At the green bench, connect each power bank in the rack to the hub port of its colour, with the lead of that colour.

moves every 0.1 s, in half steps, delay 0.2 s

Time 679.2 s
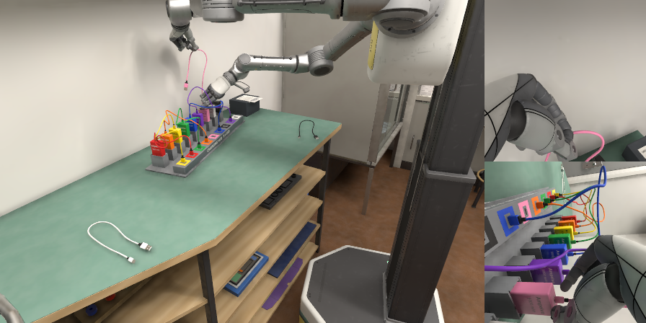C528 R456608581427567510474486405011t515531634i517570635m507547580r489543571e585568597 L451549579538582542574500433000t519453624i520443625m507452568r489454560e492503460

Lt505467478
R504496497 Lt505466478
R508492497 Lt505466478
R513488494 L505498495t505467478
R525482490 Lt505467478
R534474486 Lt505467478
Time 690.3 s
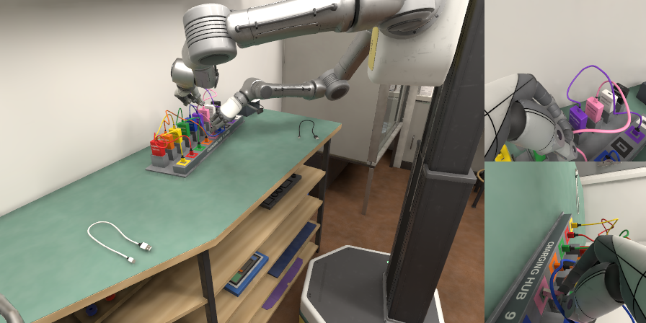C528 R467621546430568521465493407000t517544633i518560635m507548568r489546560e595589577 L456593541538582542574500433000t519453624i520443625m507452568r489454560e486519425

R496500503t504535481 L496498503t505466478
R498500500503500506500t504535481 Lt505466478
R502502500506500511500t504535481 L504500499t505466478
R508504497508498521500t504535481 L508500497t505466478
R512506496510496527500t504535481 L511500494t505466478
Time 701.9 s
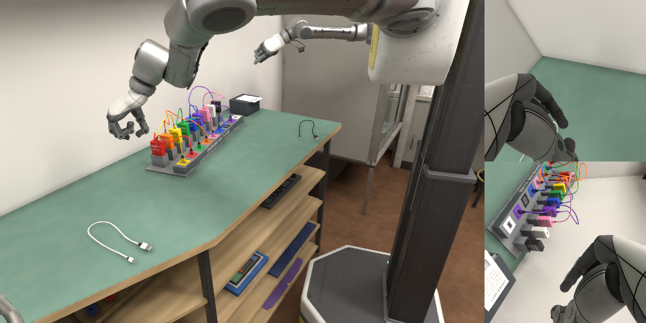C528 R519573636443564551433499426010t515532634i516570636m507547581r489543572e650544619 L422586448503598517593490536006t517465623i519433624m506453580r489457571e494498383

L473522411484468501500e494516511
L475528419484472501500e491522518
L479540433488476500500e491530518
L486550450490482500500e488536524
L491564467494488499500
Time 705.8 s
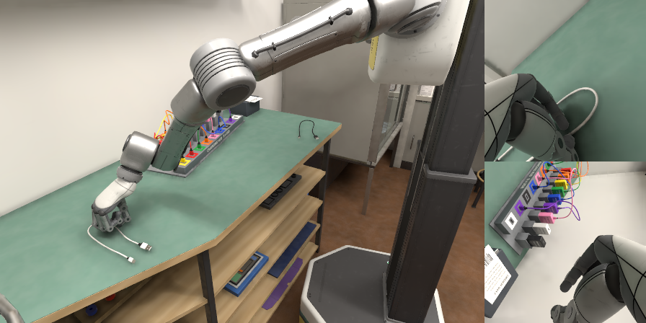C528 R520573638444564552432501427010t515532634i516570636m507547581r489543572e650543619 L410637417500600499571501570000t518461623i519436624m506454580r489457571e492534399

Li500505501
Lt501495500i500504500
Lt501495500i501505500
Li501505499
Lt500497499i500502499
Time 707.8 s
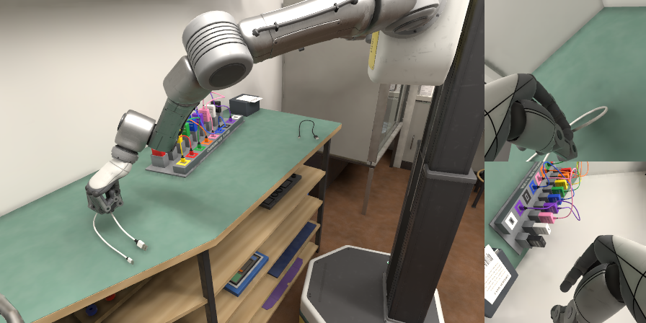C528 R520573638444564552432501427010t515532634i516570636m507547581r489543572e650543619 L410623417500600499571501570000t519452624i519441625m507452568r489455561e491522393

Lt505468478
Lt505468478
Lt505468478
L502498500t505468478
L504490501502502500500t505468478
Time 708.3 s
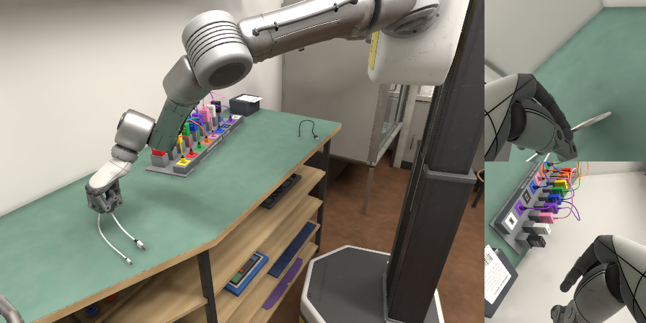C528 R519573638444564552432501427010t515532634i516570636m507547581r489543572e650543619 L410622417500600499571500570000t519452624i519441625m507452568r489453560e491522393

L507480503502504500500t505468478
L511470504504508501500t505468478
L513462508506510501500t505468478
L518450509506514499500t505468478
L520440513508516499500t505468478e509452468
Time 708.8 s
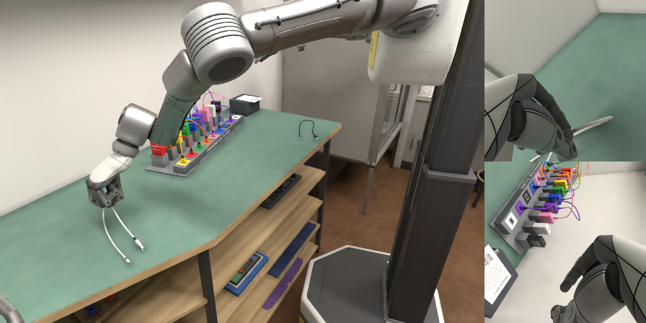C528 R519573638444564552432501427010t515532634i516570636m507547581r489543572e650543619 L412618418500600502574499567000t519452624i519441625m507452568r489453560e492519390

L523428517510520500500t505468478e514444461
L526418520510522500500t505468478e520442458
L530408521512524500500t505468478e525442453
L532402523512526498500t505468478e529440455
L532402523514528498500t505468478e530440461
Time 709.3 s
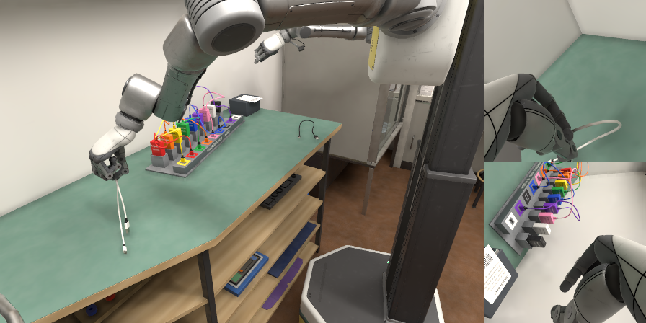C528 R519573637444564552432501427010t515532634i516570636m507547581r489543572e650543619 L418599424500600510585495552000t519452624i519441625m507452568r489453560e496505379

L532404523514528498500t505468478
L531400525514528500500t505468478
L531402527512528500500t505468478
L533404529512528500500t505468478
L534410535514526498500t505468478
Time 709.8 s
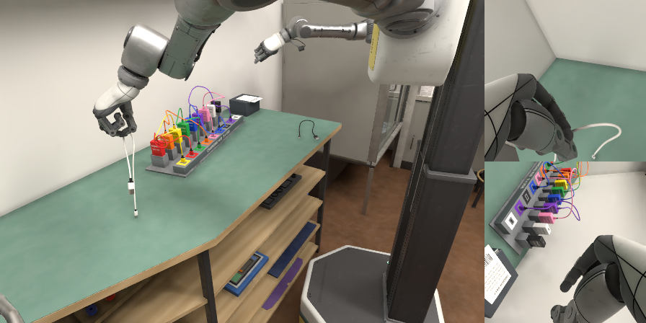C528 R519573637444564552432501427010t515532634i516570636m507547581r489543572e650543619 L426572431504598521596490528000t519452624i519441625m507452568r489453560e505490366

L537414541514526498500t505468478e521458491
L538420546512526500500t505468478e515464495
L541426552512526500500t505468478
L542430558512524498500t505468478
L543436564512524498500t505468478
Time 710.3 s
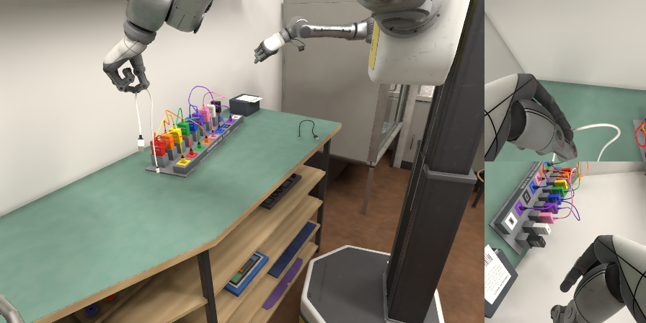C528 R519573637444564552432501427010t515532634i516570636m507547581r489543572e650543619 L436549443510595530599489502000t519452624i519441625m507452568r489453560e513479360

L546442570512524500500t505468478
L548444573510524500500t505468478
L548448573510522498500t505468478e487482522
L549450577512522498500t505468478e486478527
L549452577510522500500t505468478
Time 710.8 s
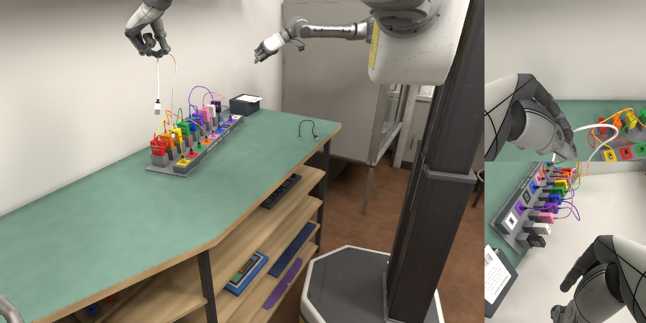C528 R519573637444564552432501427010t515532634i516570636m507547581r489543572e650543619 L449532462518592536597490479000t519452624i519441625m507452568r489453560e513474362

L549458577510522500500t505468478
L549464577510520498500t505468478
L549472579508516499500t505468478
L550478581508514501500t505468478e471490547
L550486585508514501500t505468478e470492552
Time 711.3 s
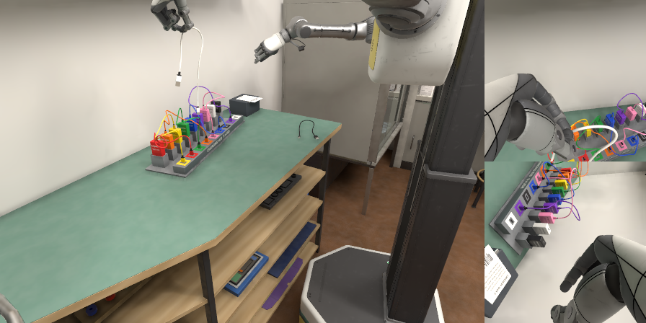C528 R520573638444564552432501427010t515532634i516570636m507547581r489544572e650543619 L462521484526588540591492459000t519452624i519441625m507452568r489453560e509470370

L552494585506512499500t505468478e467498556
L551500587506510499500t505468478e464504563
L551506587506508501500t505468478e464508567
L551512587506508501500t505468478e463514573
L551514587504508499500t505468478e464516579
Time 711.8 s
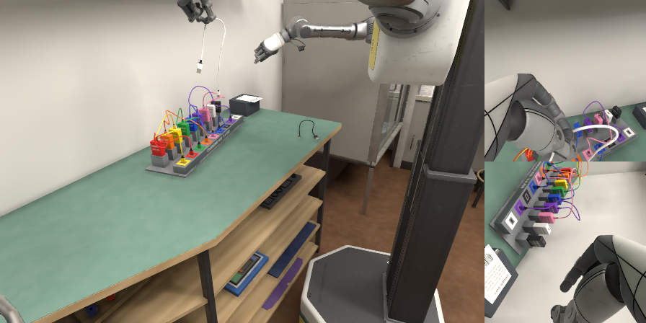C528 R520573638444564552432501427010t515532634i516570636m507547581r489543572e650543619 L475519506530586541586494449000t519452624i519441625m507452568r489453560e501468384

L549514587504506499500t505468478e467518582
L551516587504506501500t505468478e471520584
L553516587504506501500t505468478e475520585
L551514587506506499500t505468478e480524588
L551514587506506499500t505468478e485526592
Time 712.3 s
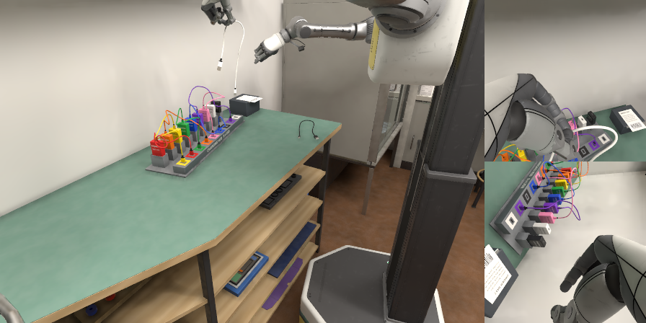C528 R519573638444564552432501427010t515532634i516570636m507547581r489544572e650543619 L490524534533585541582496443000t519452624i519441625m507452568r489453560e492472406

L549514587504506501500t505468478
L551514587504506501500t505468478
L548514585504506499500t505468478
L540512581504506499500t505468478e506522586
L529512576504506501500t505468478e511516579
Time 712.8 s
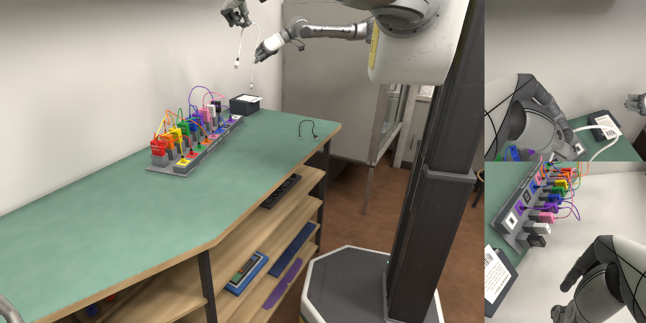C528 R520573638444564552432501427010t515532634i516570636m507547581r489543572e650543619 L504528559536584541578497438000t519452624i519441625m507452568r489453560e489478431

L511512567504504501500t505468478
L493510558504504501500t505468478
L476510549t505468478
R499498494 L460508541504502499500t505468478
R492498487500498500500 L442508532t505468478e509506531
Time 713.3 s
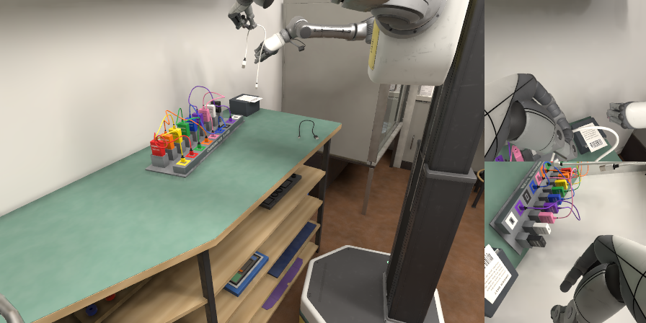C528 R520573638444564552432501427010t515532634i516570636m507547581r489544572e650543619 L508532580538583541575499433000t519452624i519441625m507452568r489453560e491482452

R482498475500496500500 L425506522t505468478
R471500458500494500500 L409504515t505468478
R459502446500492502500 L400506510t505468478
R447502434500490502500e442540493 L402506506t505468478
R441502427500490500500e432542491 L410502505t505468478
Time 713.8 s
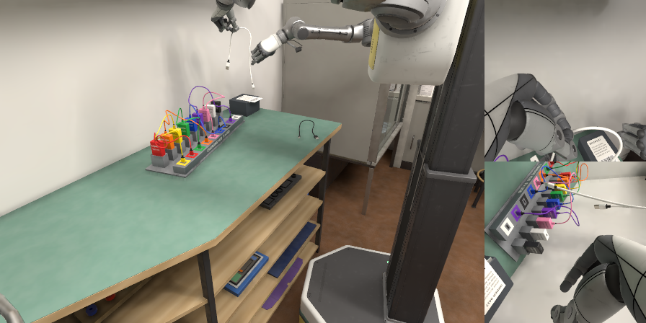C528 R514573631442564550435501424010t515532634i516570636m507547581r489543572e646546619 L489535588539582542574499433000t519452624i519441625m507452568r489453560e494484459

R439502423500490500500e427536490 L424500504t505468478
R439502423498488500500e427532488 L434500503t505468478
R441502425498488500500 L447502501t505468478
R441502425500488500500 L461500498t505468478
R441502423500488502500 L473498496t505468478
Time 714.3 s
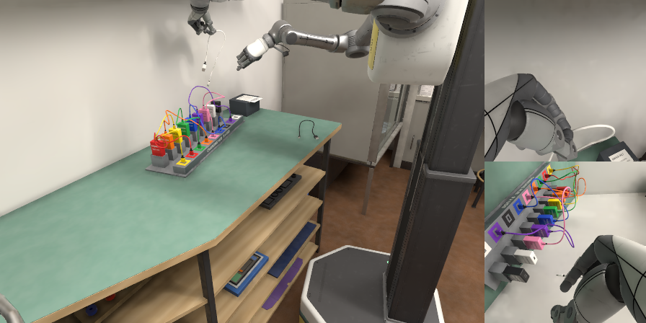C528 R497575612438565544442500418010t515532634i516570636m507547581r489544572e629556616 L467536591539582542574499433000t519452624i519441625m507452568r489453560e496490467

R441502427500490502500 L483498497500500502500t505468478
R449502435500492500500 Lt505468478
R459502446500492500500 Lt505468478
R471498460 Lt505468478
R484498474498496500500 Lt505468478
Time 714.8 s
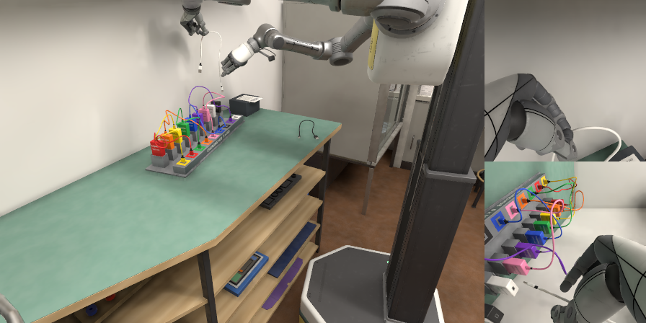C528 R480576593434564539450501413010t515532634i516570636m507547581r489544572e609562611 L461537591539582542574500433000t519452624i519441625m507452568r489453560e498494471

Lt505468478
R501498496 Lt505468478
Lt505468478
L503498495t505468478
Lt505468478
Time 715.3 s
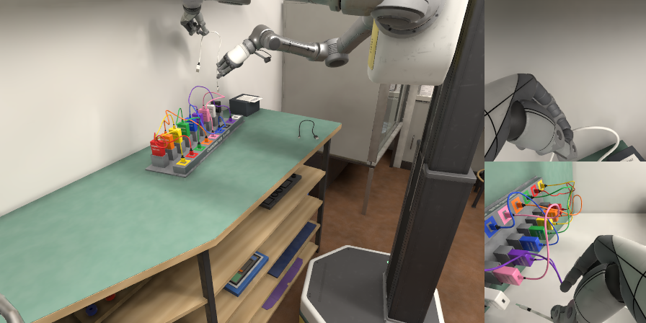C528 R477577589433565536452500412010t515532634i516570636m507547581r489544572e604563609 L461537592538582542574500433000t519452624i519441625m507452568r489453560e498493471

Lt505468478
L505498493t505468478
Lt505468478
L503496493t505468478
Lt505468478
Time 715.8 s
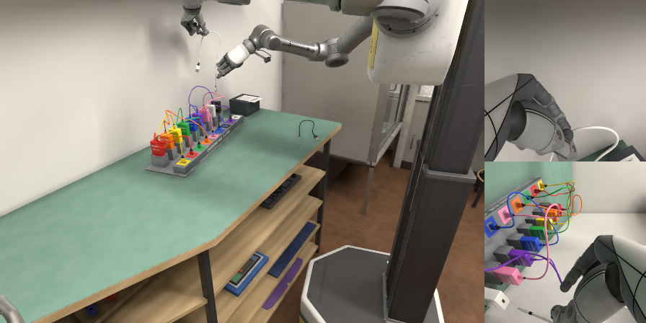C528 R477577589433565536452500412010t515532634i516570636m507547581r489544572e604563609 L461537591538582542574500433000t519452624i519441625m507452568r489453560e498493471

Lt505468478
Lt505468478
Lt505468478
Lt505468478
Lt505468478
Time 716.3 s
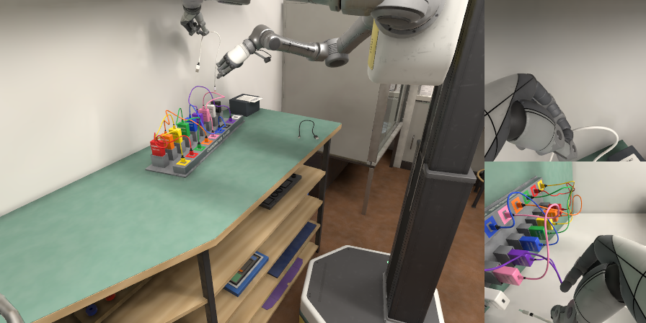C528 R477577589433565536452500412010t515532634i516570636m507547581r489544572e604563609 L461537591538582542574500433000t519452624i519441625m507452568r489453560e497493470

Lt505468478
Lt505468478
Re494516487 Lt505468478
Re488538465 Lt505468478
Re484554450 Lt505468478
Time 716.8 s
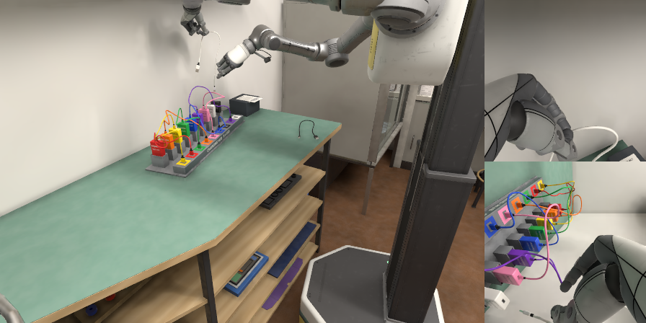C528 R477577589433565536452500412010t515532634i516570636m507547581r489544572e604563609 L461537591538582542574500433000t519452624i519441625m507452568r489453560e497493470

Re478556443 Lt505468478
Re476554439 Lt505468478
Re474548437 Lt505468478
Re478532455 Lt505468478
Lt505468478
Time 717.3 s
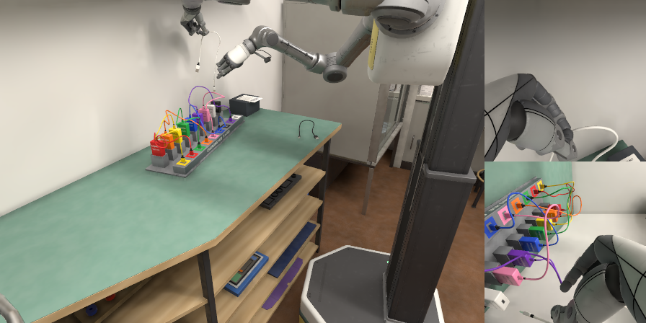C528 R477577588433565536453499412010t515532634i516570636m507547581r489544572e601576597 L461537591538582542574500433000t519452624i519441625m507452568r489453560e497493470

Lt505468478
Lt505468478
Lt505468478
Lt505468478
Lt505468478
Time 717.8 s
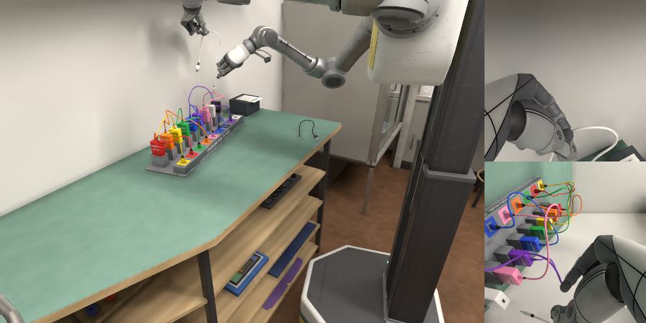C528 R477577589433565536452500412010t515532634i516570636m507547581r489544572e599580591 L461537591538582542574500433000t519452624i519441625m507452568r489453560e497493470

Lt505468478
Lt505468478
Lt505468478
R502498498 Lt505468478
R500502502500496500500 Lt505468478
R497510507500490502500 Lt505468478
R494520515496480503500 Lt505468478
R491530522494472501500 Lt505468478
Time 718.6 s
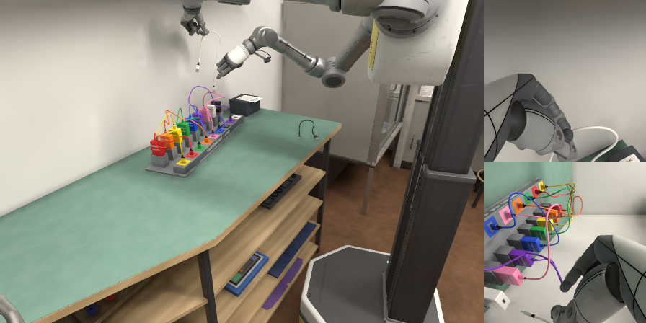C528 R477577589432564535454500411010t515532634i516570636m507547581r489544572e599580592 L461537591538582542574500433000t519452624i519441625m507452568r489453560e497493470

R490534528494468501500 Lt505468478
R489534530492468503500 Lt505468478
R482532525492472503500 Lt505468478
R477528518496478501500 Lt505468478
R473522508498486500500 Lt505468478
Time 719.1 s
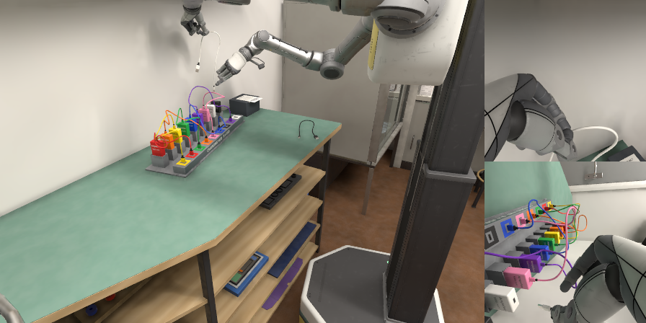C528 R473587596424564512479494402010t515532634i516570636m507547581r489544572e599573599 L461537591538582542574500433000t519452624i519441625m507452568r489453560e497493470

R472516501 Lt505468478
R477510498 Lt505468478
R486506498 Lt505468478
R494502499 Lt505468478
Lt505468478
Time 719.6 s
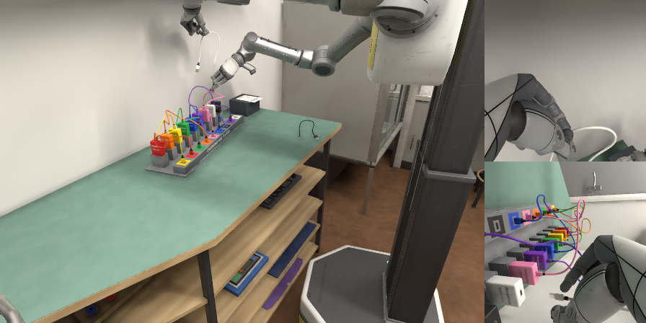C528 R466592598423564504488492401010t515532634i516570636m507547581r489544572e590569599 L461537591538582542574500433000t519452624i519441625m507452568r489453560e497493470

R502498498 Lt505468478
Lt505468478
Lt505468478
Lt505468478
R501496496 Lt505468478
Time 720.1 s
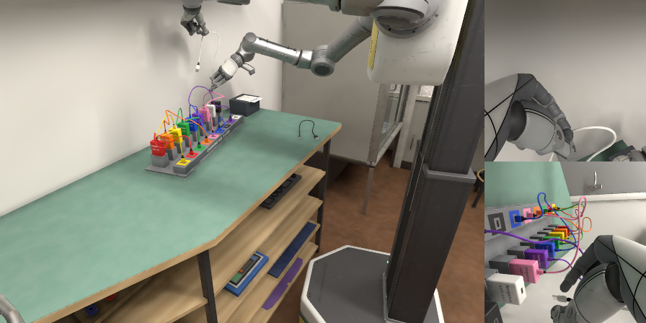C528 R465593598423564504488492401010t515532634i516570636m507547581r489544572e589569599 L461537591538582542574500433000t519452624i519441625m507452568r489453560e497493470

Lt505468478
Lt505468478
Lt505468478
Lt505468478
Lt505468478
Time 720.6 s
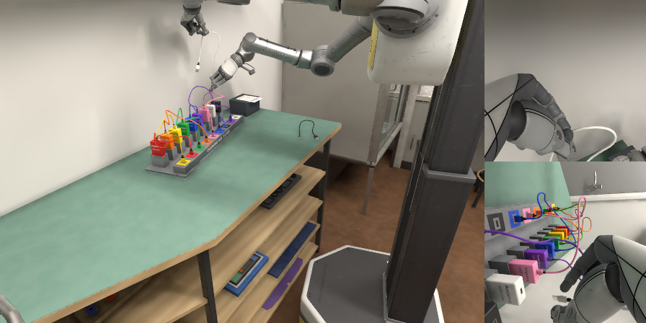C528 R465593598423564504488492401010t515532634i516570636m507547581r489544572e588569599 L461537591538582542574500433000t519452624i519441625m507452568r489453560e497493470

R503496495501500504500 Lt505468478
R506492497501500516500 Lt505468478
R508492499502502522500 Lt505468478
R506494499501502516500 Lt505468478
R502496498501500506500 Lt505468478
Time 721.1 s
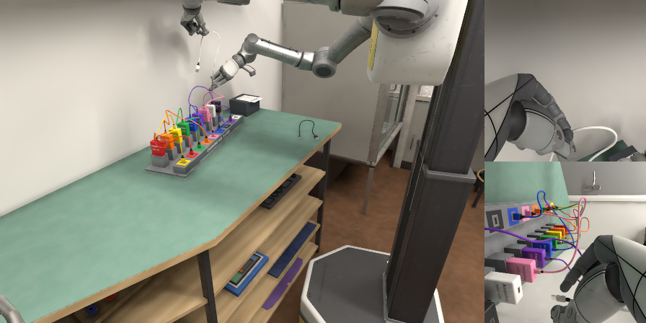C528 R465592598419558505488491401010t515532634i516570636m507547581r489544572e590570598 L461537591539582542574500433000t519452624i519441625m507452568r489453560e497493470

Lt505468478
Rt500502501i500496500 Lt505468478
Rt501504501i501494500 Lt505468478
Rt501505500i501494500 Lt505468478
Rt501506500i501494500 Lt505468478
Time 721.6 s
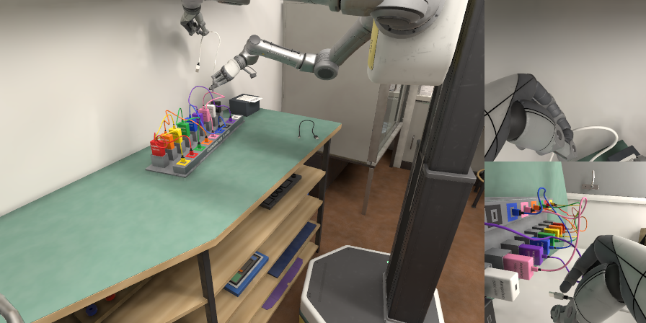C528 R465591598416554505488491401008t516532634i516568636m507547581r489544572e592572597 L461537591538582542574500433000t519452624i519441625m507452568r489453560e497493470

Rt501506500i500494500 Lt505468478
Ri501494500 Lt505468478
Rt501505500i501494500 Lt505468478
Rt501504498i501494498 Lt505468478
Rt502520492i503480491m500500497r500500498 Lt505468478
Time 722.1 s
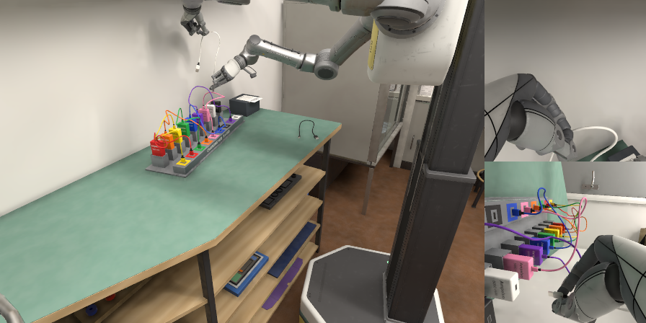C528 R465591598416554505488491401000t517540635i518559636m507547581r489544572e592572597 L461537591538582542574500433000t519452624i519441625m507452568r489453560e497493470

Rt504535484i506466482r500500497 Lt505468478
R501498496500502498500t505541479i508461477m500500496r500500497 Lt505468478
R499500496499504496500t505538480i508466479m500500497r500500497 L505496495t505468478
R497504494500504490500t505537480m500500497r500500497 L503498493t505468478
R495510493499508484500t505537480m500500497r500500497 L501506492t505468478
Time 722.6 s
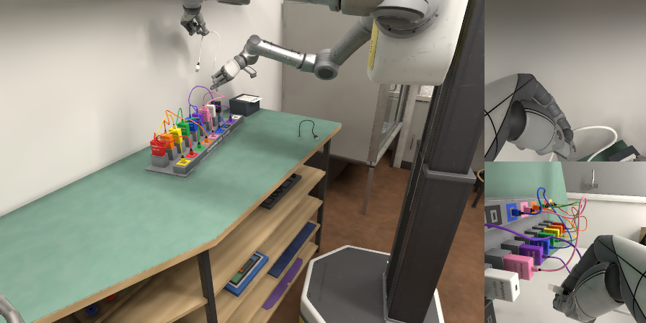C528 R465592598417555506487491401000t517544634i519553635m507547577r489544568e592572597 L461537591538582542574500433000t519452624i519441625m507452568r489453560e497493470

R492514491498512478500t505537480m500500497r500501497 L496514490t505468478
R490518489498514474500t505537480m500500497r500501497 L494520491t505468478
R488520490499516470500t505537480m500500497r500501497 L494522491t505468478
R488520490499516468500t505537480m500500497r500501497 L494524491t505468478
R488520490499514470500t505537480m500501497 L494524489t505468478
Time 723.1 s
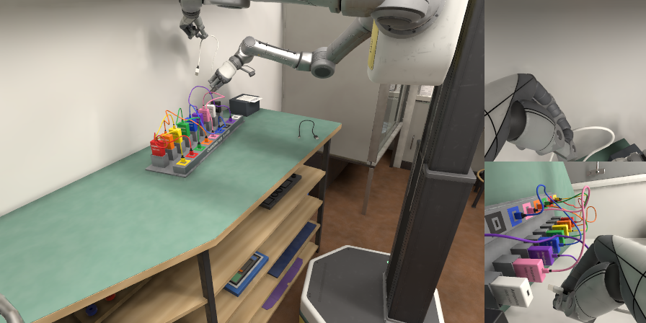C528 R463597597430570512476493403000t517544634i518553635m507547572r489545564e588570597 L460540590539582542574500433000t519452624i519441625m507452568r489453560e497495470

R488518490498512474500t505537480r500501498 L496520490t505468478
R492512491499512480500t505537480m500501498r500501499 L499514492t505468478e506508511
R495506495500508486500t505537480m500501499 L501510492t505468478e504508512
R499504496501504492500t505537480 L501504494t505468478
Rt505537480 Lt505468478
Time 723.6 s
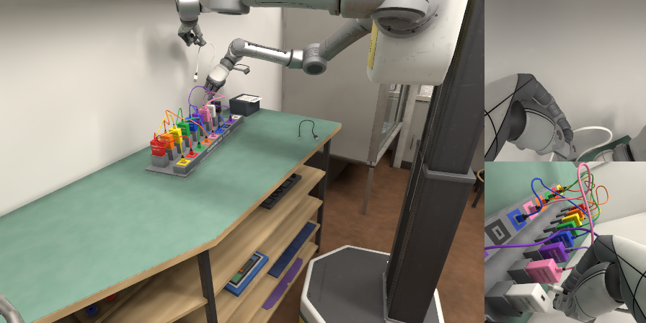C528 R461603595451585518463499407000t517544634i518553635m507548568r489546560e578566595 L458546589539582542574500433000t519452624i519441625m507452568r489453560e497499470

Rt505537480 Lt505468478
R501496496500500500500t505537480 Lt505468478
Rt505537480 Lt505468478
Rt504535482i507468480 Lt505468478
R502498498t502520491i504483491m500499504r500499503 Lt505468478
Rt499499498i499506499m500499509r500499507 Lt505468478
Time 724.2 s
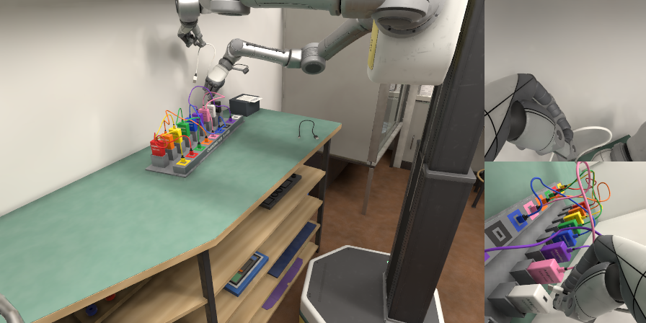C528 R461603595454587519462500407000t517544634i518553635m507549568r489546560e577565594 L457547589539582542574500433000t519452624i519441625m507452568r489453560e497500470

Rt498488500i498518501m500501508r500498510 Lt505468478
Rt498487501m500500507r500498507 Lt505468478
Rm500500502r500499504 Lt505468478
Rm500500502 Lt505468478
Rm500499502 Lt505468478
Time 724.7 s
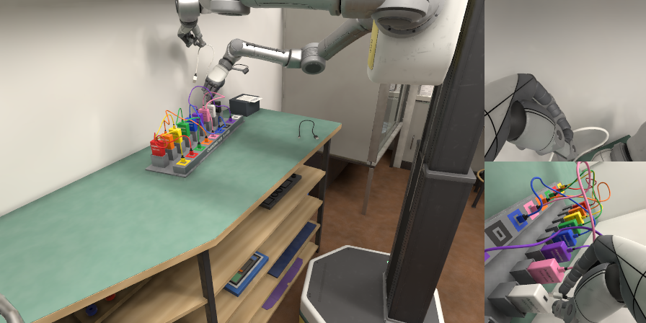C528 R461603595454587519462500407007t516535634i517567635m507548577r489544570e577565594 L457547589538582542574500433000t519452624i519441625m507452568r489453560e497499470

R504496497500500502500t500501500i500499500 L505494495t505468478
R508492497502498510500t500501500 L505490495t505468478
R512488496501494518500 L503488495t505468478
R517484495502492526500 L505486495t505468478
R520482497504490534500 L505484495t505468478
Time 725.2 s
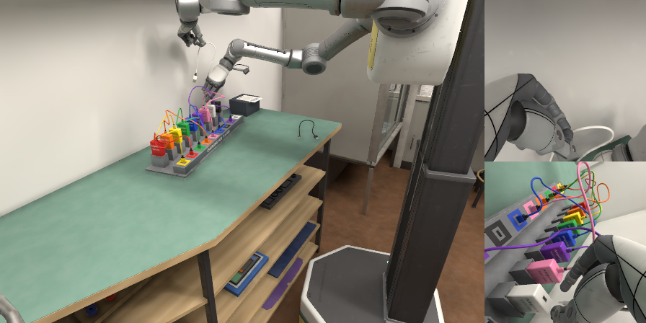C528 R461603595451585519463499407011t515531634i517570636m507547580r489544571e578566595 L457547589538582542574500433000t519452624i519441625m507452568r489453560e497499470

R520482497504490536500 L503484493t505468478
R518482497503490532500 L503486495t505468478
R513486496502492526500 L503486495t505468478
R510490496501496516500 L503488495t505468478
R506496497499498508500 Lt505468478
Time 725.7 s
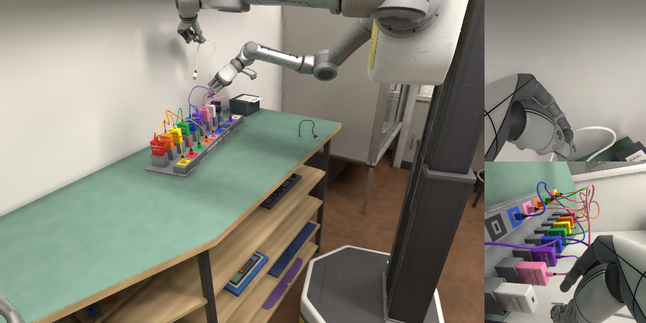C528 R465598594427567516472492404010t515532634i517570636m507547580r489544571e591573595 L457543589538582542574500433000t519452624i519441625m507452568r489453560e497498470

Lt505468478
Lt505468478
Lt505468478
Lt505468478
Lt505468478
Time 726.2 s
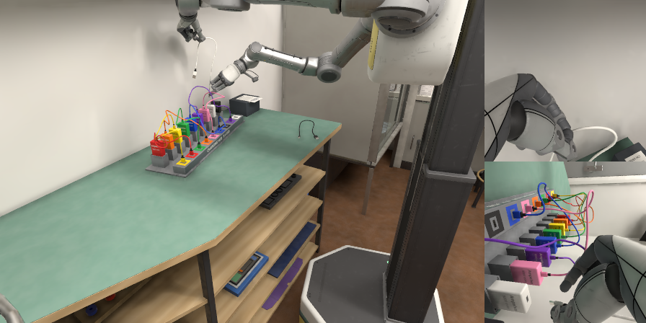C528 R465597594422561514475490404010t515532634i517570636m507547580r489544571e594575595 L457542589538582542574500433000t519452624i519441625m507452568r489453560e497497470

Lt505468478
Lt505468478
Lt505468478
R499498496502498500500 Lt505468478
R498498498 Lt505468478
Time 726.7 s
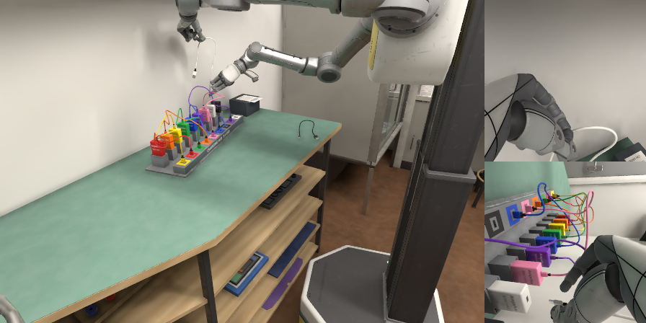C528 R466597594422561514475490404010t515532634i517570636m507547580r489544571e594575595 L457542589538582542574500433000t519452624i519441625m507452568r489453560e497497470

R494498501502496502500 Lt505468478
R490496502502494502500 Lt505468478
R490496500504494501500 Lt505468478
R494498499 Lt505468478
R498498498502498500500 Lt505468478
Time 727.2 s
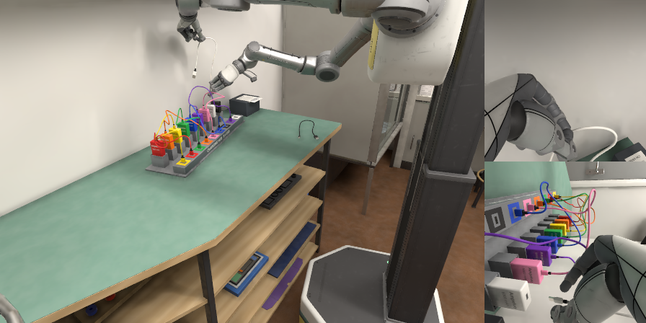C528 R464597595421560513478492403010t515532634i517570636m507547580r489544571e592574595 L457542589538582542574500433000t519452624i519441625m507452568r489453560e497497470

Lt505468478
Lt505468478
Lt505468478
R502498498 Lt505468478
Lt505468478
R503498495 Lt505468478
Rt500502500i500497500 Lt505468478
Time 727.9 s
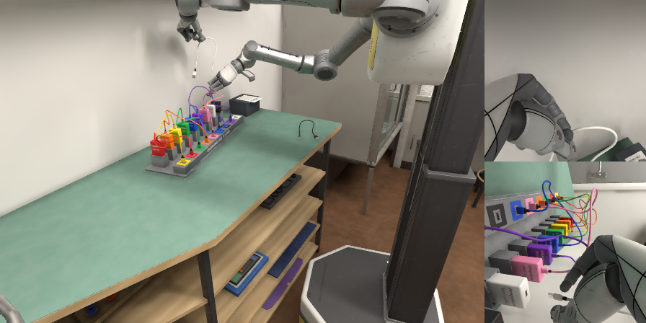C528 R463597595421560512480493402010t515532634i517570636m507547580r489544571e591573596 L457542589538582542574500433000t519452624i519441625m507452568r489453560e497497470

R504498497t501505500i500494500 Lt505468478
Lt505468478
Rt501504500i501494500 Lt505468478
Rt501504500i501494500 Lt505468478
Rt501504500i501494500 Lt505468478
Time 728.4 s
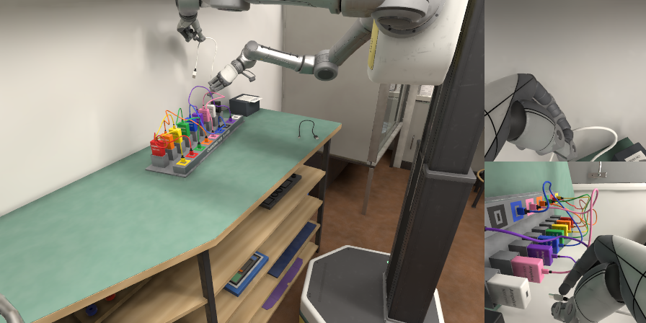C528 R463597595421560512480493402004t516536634i517565636m507547580r489544571e591573596 L457542589538582542574500433000t519452624i519441625m507452568r489453560e497497470

Rt501504500i501494499 Lt505468478
Rt500502500 Lt505468478
Rt501510497i502489496m500500499r500500499 Lt505468478
Rt502525489i504476488m500500497r500500497 Lt505468478
Rt505537481i507465479m500500496 Lt505468478
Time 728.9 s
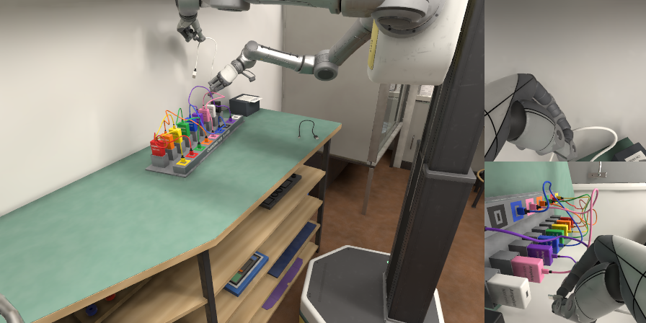C528 R463597595421560512480493402000t517539635i518558636m507547580r489544571e591573596 L457542589538582542574500433000t519452624i519441625m507452568r489453560e497497470

Rt505536481i507465479r500500497 Lt505468478
Rt505536481i507464478m500500497r500500497 Lt505468478
Rt504535481m500500497r500500497 Lt505468478
Rt504535481m500500497r500501497 Lt505468478
Rt504535482m500500497r500501497 Lt505468478
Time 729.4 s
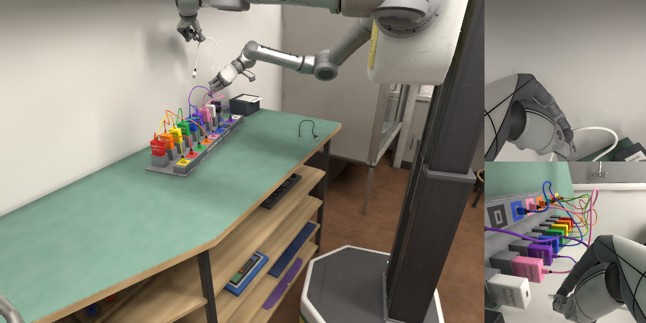C528 R463597595421560512480493402000t517542634i518557635m507547576r489544567e591573596 L457542589538582542574500433000t519452624i519441625m507452568r489453560e497497470

Rt504535482m500500497r500501497 Lt505468478
R501498496t504535482m500500497r500501497 Lt505468478
R499500496497502496500t504535482i507465479m500500497 L503500495t505468478
R497504496496504488500t504535482m500501497r500501498 L501504494t505468478
R496506499493506481500t504535482r500501499 L499510494t505468478
